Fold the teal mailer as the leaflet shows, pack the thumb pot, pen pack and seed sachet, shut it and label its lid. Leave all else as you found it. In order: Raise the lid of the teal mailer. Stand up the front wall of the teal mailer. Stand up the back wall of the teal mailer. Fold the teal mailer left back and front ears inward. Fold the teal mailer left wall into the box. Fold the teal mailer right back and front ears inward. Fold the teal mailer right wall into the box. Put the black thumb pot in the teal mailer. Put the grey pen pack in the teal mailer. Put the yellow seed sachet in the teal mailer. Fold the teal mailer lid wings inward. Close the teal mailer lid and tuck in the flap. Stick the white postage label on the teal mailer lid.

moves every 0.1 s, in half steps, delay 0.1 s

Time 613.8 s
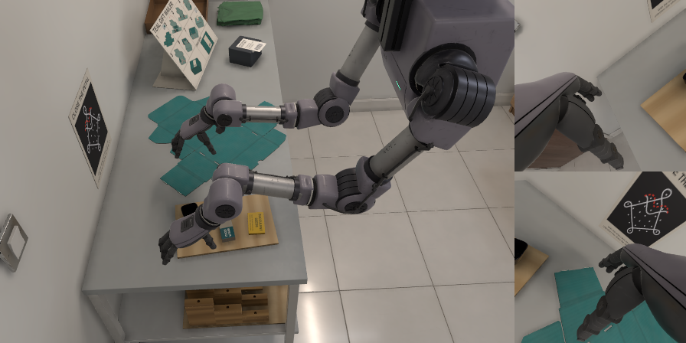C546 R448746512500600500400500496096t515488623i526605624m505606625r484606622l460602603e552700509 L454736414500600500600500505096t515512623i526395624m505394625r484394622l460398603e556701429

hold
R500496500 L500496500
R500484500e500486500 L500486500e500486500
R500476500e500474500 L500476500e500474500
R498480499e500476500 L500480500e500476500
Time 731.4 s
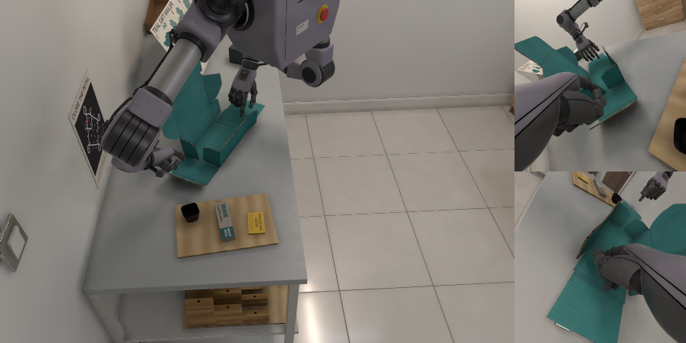C546 R489766601501600502456502410000t546587591i528621616m505547597r488552606l469561600e548705565 L429747491505599513459514410000t532422595i526390622m505460564r489463559l473464554e437643414

Rm500498481r500495471l502489465
Rt497497501m500500494
R500502497t499498501r500501495
R485508474489500507500t499499500l500501498
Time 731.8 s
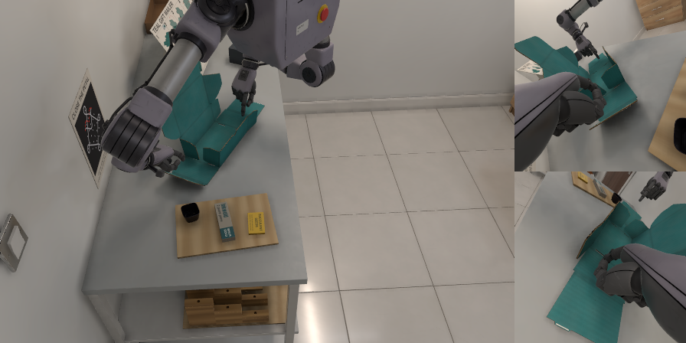C546 R489766601501600502456502410000t533579594i526610621m505540565r489536562l473536556e548705565 L429747491505599513459514410000t532422595i526390622m505460564r489463559l473464554e437643414

R467516449476502513500r500501497
R458520436469502515500
R456520434467502517500
R457522433467504517500
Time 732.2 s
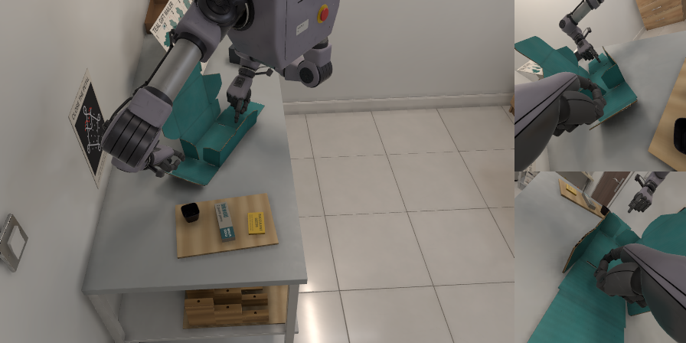C546 R481769589492598483455482412000t533578594i526610621m505540564r489538559l473537554e546705564 L429747491505599513459514410000t532422595i526390622m505460564r489463559l473464554e437643414

R459522434467504517500 L500500500
R471530454478502513500
R490536484492502506500
R500534497
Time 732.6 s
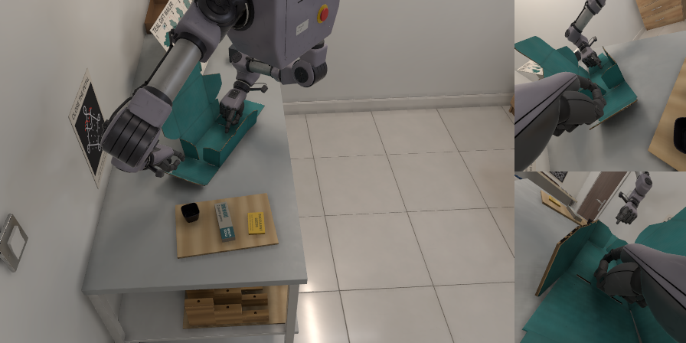C546 R474775576482592466457461419000t533578594i526610621m505540564r489538559l473537554e542705565 L429747491505599513459514410000t532422595i526390622m505460564r489463559l473464554e437643414

R502524501
R500518500
R500516500
R500514500
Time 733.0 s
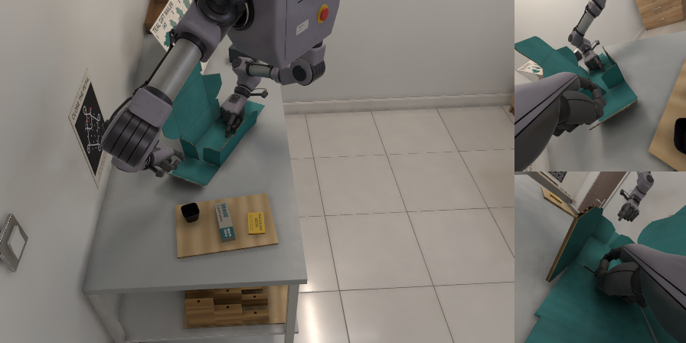C546 R474779577481592465456460419000t533580592i527612620m505540564r489538559l473537554e540705567 L429747491505599513459514410000t532422595i526390622m505460564r489463559l473464554e437643414

Rt500497504i500498501
Rt500496505
Rt500495506
Rt500494507i500496502 L498500496
L494510476494496500500
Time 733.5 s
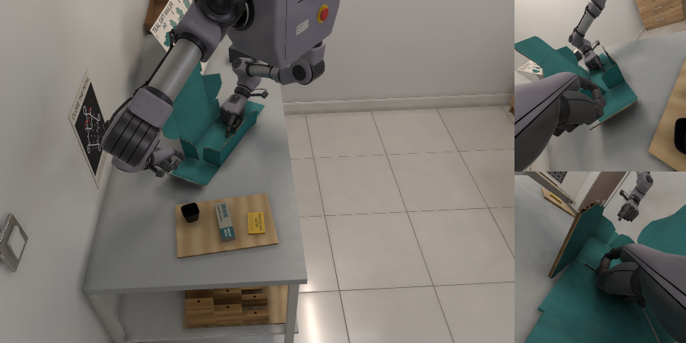C546 R474780577481591464457460419000t533582590i527614619m505540564r489538559l473537554e540705568 L429747491505599513459514410000t532422595i526390622m505460564r489463559l473464554e437643414

Rt500493508i499495503 L486522452489492504500
Rt500492509i499494503 L479534441488492505500
Rt500492509i499492503 L477542444488496505500
Rt500491510 L486550464492498504500
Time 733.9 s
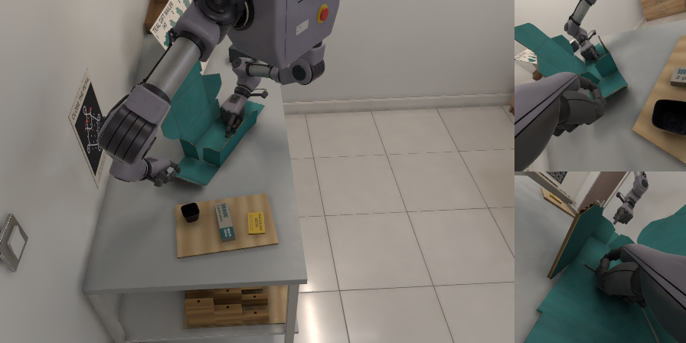C546 R474780577481591464457459420000t533581591i527613620m505540564r489538559l473537554e540705568 L426753481503600506463506407000t532422595i526390622m505460564r489463559l473464554e436641414

R500512497504500498500t500491510 L496554492
Rt499490510i499493503 L508552512502500501500
L512544523506500500500
Ri499492503 L514540530508500496500
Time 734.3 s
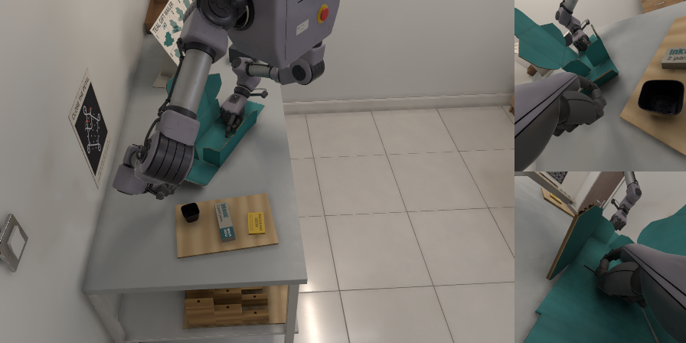C546 R474779577481591464457459419000t533580593i527612621m505540564r489538559l473537554e540705568 L426764480502600505464505407000t532422595i526390622m505460564r489463559l473464554e452658415

Rt499489510i499493502 L515538531508500496500
Ri499492503 L515536531509500495500
Rt499489510 L515534531511500496500
Rt500489511 L515520531508500496500
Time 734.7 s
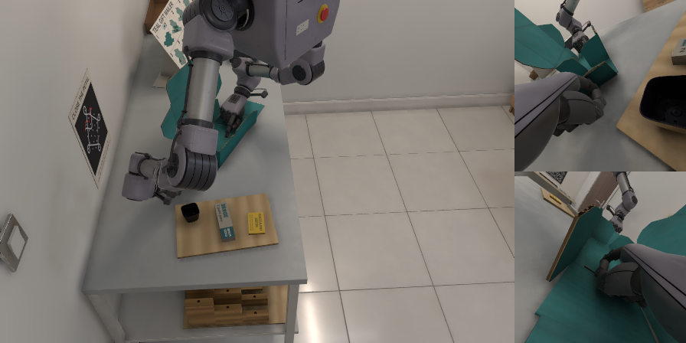C546 R474779577481591464457459420000t532579593i527611621m505540564r489538559l473537554e540705568 L430773487505599513464514408000t532422595i526390622m505460564r489463559l473464554e462673422

Ri499493502 L515508531505500497500i500499499
Rt500489511i499492502 L510496522504500498500
Rt499488511 L505486512507500498500
L505484507511500496500
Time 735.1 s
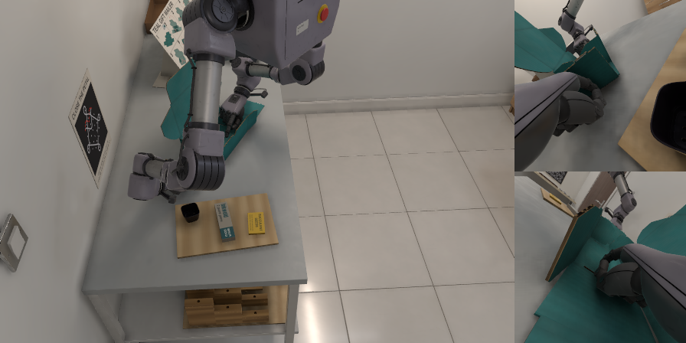C546 R474779576481591464457459420000t533579593i526610621m505540564r489538559l473537554e540705568 L432774493507598517464519408000t532422595i526394622m505460564r489463559l473464554e466679427

Rt499488511 L505484509512500495500
L508486515512498495500
Rt499488511 L512486523512500495500i501492497
Rt499488511 L514480530512500495500
